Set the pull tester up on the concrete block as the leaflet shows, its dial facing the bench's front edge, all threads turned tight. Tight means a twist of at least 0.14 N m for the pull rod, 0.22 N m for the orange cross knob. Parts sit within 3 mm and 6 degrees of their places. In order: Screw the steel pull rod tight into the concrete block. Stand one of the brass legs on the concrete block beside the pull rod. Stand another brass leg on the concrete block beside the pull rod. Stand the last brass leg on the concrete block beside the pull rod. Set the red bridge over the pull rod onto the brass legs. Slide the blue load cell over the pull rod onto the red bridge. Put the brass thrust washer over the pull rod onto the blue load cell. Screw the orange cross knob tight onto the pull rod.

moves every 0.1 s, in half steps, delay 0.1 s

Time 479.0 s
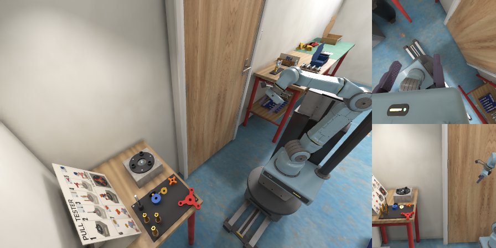C541 R607638451445583495469485594072e708610421

hold
R500496500
R500490500e500490500
R500480500e500476500
R500470500e500466500
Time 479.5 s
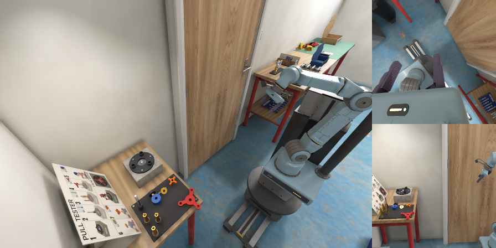C541 R607636451445583495469485594072e708610421

R500460500e500462500
R500450500e498458501
R500450500e498458501
R500454500e498458501
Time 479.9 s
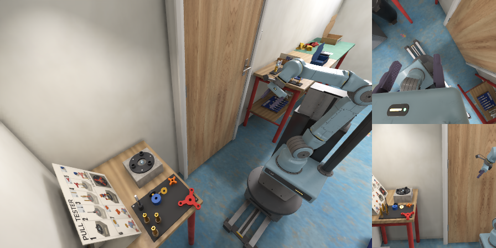C541 R607625451445583495469485594072e707599421

R500458500e500458500
R500458500e500458500
R500458500e500460500
R500460500e500460500
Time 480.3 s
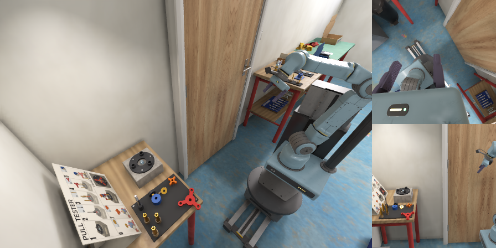C541 R607615451445583495469485594072e707590421

R500462500e500460500
R500464500e500460500
R500462500e500460500
R500458500e500460500
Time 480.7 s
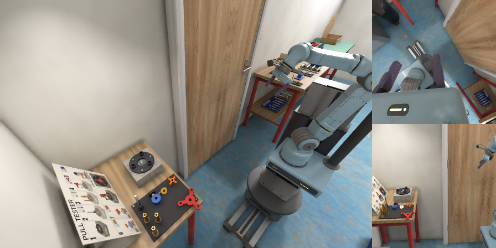C541 R607607451445583495469485594072e707581421

R500458500e500460500
R500462500e500460500
R500464500e500460500
R500462500e500460500
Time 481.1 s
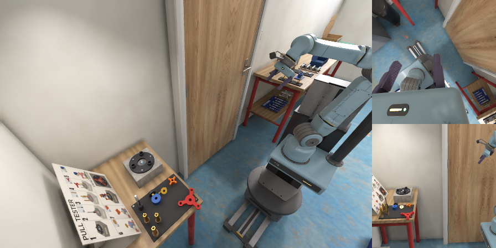C541 R607598451445583495469485594072e707572421

R500460500e500460500
R500458500e500460500
R500460500e500460500
R500468500e502462499
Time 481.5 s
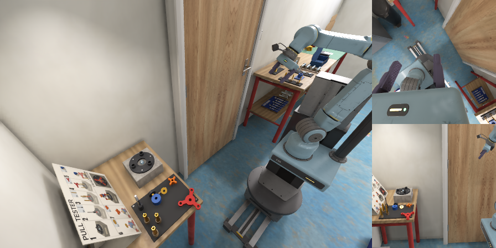C541 R607589451445583495469485594072e707563421

R500478500e502466499
R500490500e502482499
hold
hold
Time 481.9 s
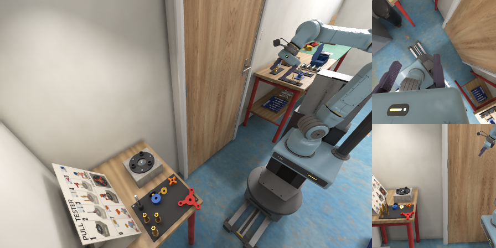C541 R607586451445583495469485594072e708559421

hold
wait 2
B503500497
B511500489
B523500477
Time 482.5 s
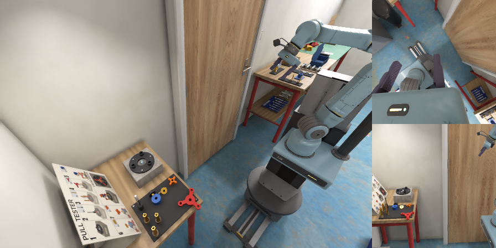C541 R606586452445583496470485594072e706559419

B534500466
B543501456
B551504448
B556506443
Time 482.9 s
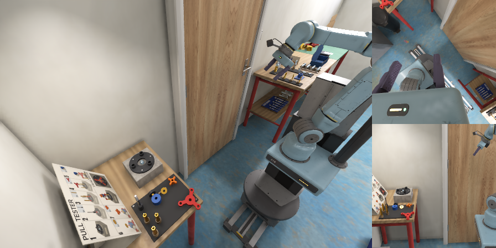C541 R596586449445583503482485597072e691559404

B559508439
B559511437
B559514436
B555516439
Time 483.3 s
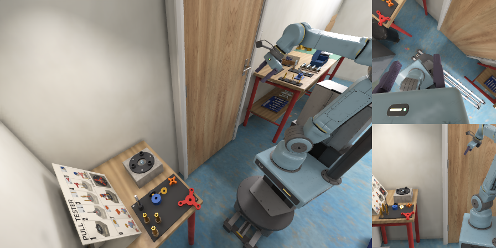C541 R583586444446583513501485599072e669559382

B549517443
B540516451
B533515458
B520510468
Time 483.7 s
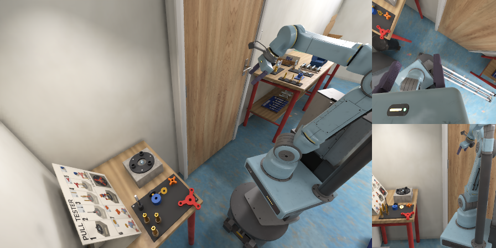C541 R576586440449583521517485597072e651559366

B507503478
B499499490
hold
hold
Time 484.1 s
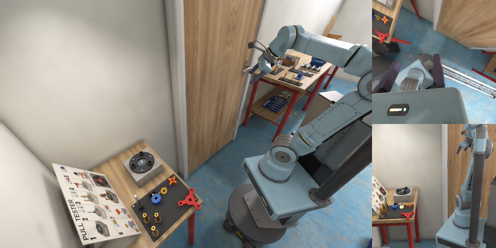C541 R577586442450583524521485597072e649559364

hold
hold
R478514485498494501500
R455530471498486501500
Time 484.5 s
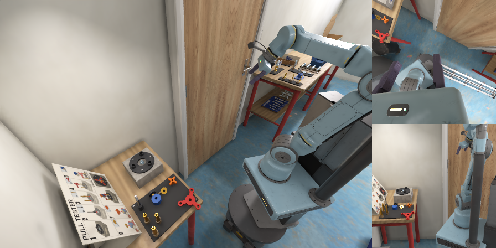C541 R576587440449583522519486597072e649559364

R432546458496480502500
R417554449494476502500
R411560445494474502500
R407562442495474504500
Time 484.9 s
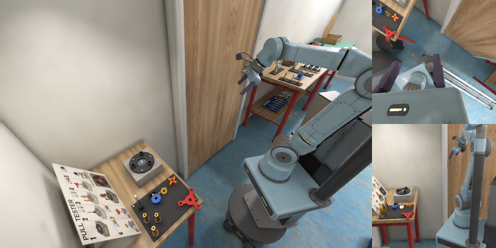C541 R558598430446583510502489599072e645557368

R409562441495474504500
R412560442495472504500
R410560443495472504500
R410560443494474502500
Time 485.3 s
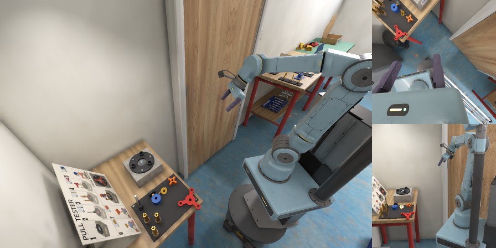C541 R538612417443582496483492598072e635554376

R409560441494472502500
R410560443495472504500
R410560443495472504500
R409562441495472504500
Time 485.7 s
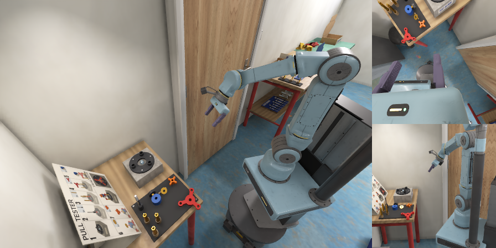C541 R519625405444580481463496593072e616553384

R409562441493472505500
R410560443493474503500
R410560443494474502500
R410560443495472504500
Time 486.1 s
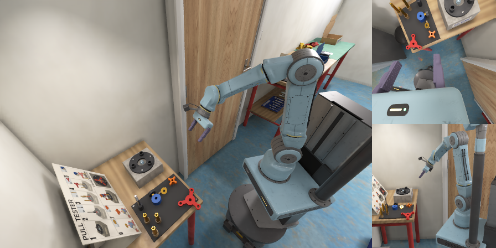C541 R499639392447578467445499584072e592556388

R410560443495472504500
R410560443495474504500
R410562443495472504500
R410560443493472505500
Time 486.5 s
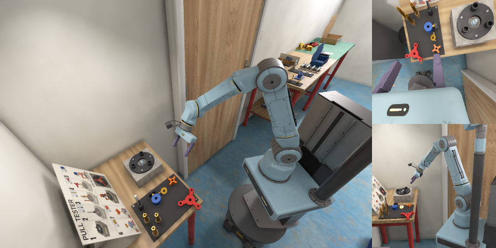C541 R480652380454576454429500571072e569566390

R411558445493474505500
R413558444495474504500
R413560444495472504500
R411562445495472504500
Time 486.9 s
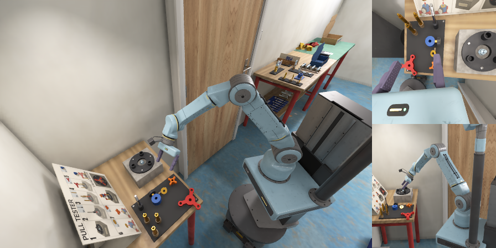C541 R463664369461573444418501557072e552578391

R411560445495474504500
R413560444495474504500
R421562447495476504500
R433560450495480504500
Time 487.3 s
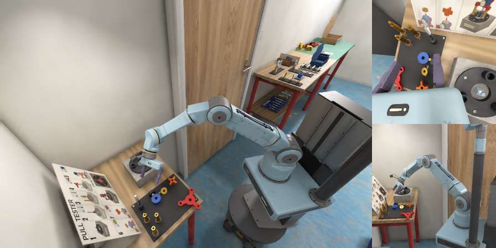C541 R442679355473570433407501537072e529607388

R451556458496486502500
R468550466498492501500
R480542474
R489536479
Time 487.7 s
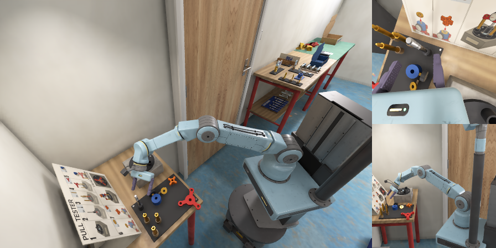C541 R434690347478568430405501530072e521625384

R495520489
R498508494
R498504496
hold
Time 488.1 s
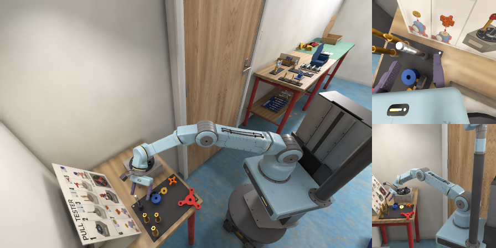C541 R433693345478568430405500531072e520628383

hold
hold
R508520499500500500482
R515538496500500500465
R517550493
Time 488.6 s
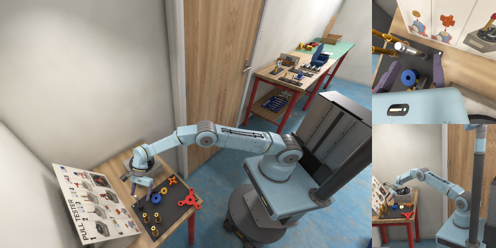C541 R435696345478568430405500531067e520628383

R512548488500500500474
R507544480
R499534472500500500494
R497528473
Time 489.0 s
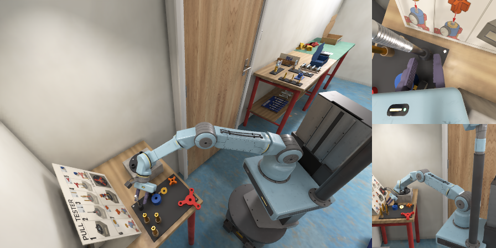C541 R437706341478568430405500531033e519633381

R498520481
R501510491
R500502496
hold
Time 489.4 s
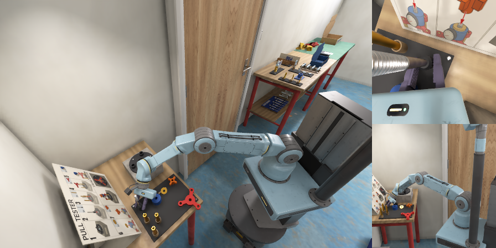C541 R436710338478568430405500531030e519635380

R500500500500500500471
hold
hold
hold
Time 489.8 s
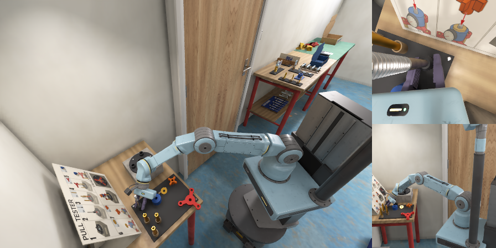C541 R436710337478568430405500531026e519635380

hold
hold
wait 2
R500476500
R500452504
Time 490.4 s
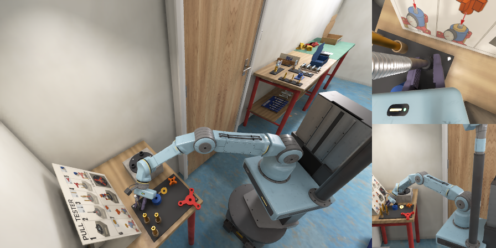C541 R436710338478568431405500531025e519635380

R498432525500506500500
R495428550500512500500
R492436577500516500500
R488454594500520500500
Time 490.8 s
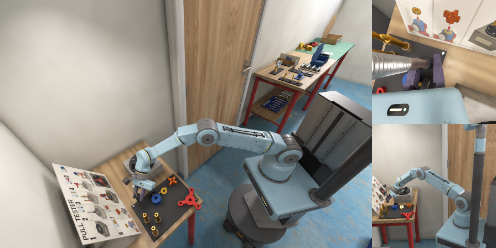C541 R436695345473568432407500537025e521625382

R487468601499522498500
R488466603500522500500
R490464602498522501500
R489466601498522501500
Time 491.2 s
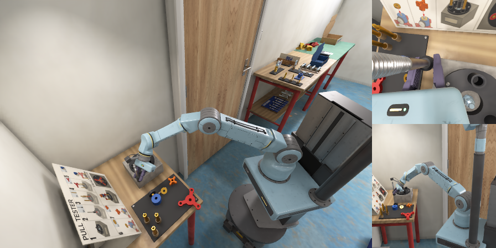C541 R433686370461568438415500553025e525615394

R487466601500522500500
R488470594500520500500
R492480577500516500500
R495496559500512500500
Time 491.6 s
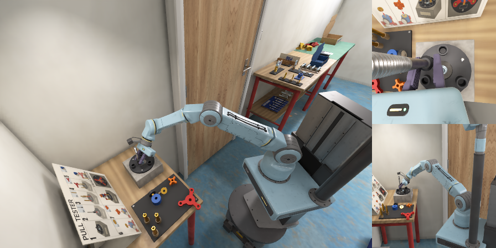C541 R431680391452568444424500565025e528613402

R496514532500508500500
R497522514
R499518503
R501508502
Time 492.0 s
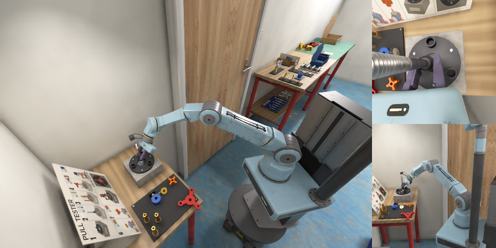C541 R430684395451568446427500568025e527615404

hold
R500500500
hold
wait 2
R499506498500502500500
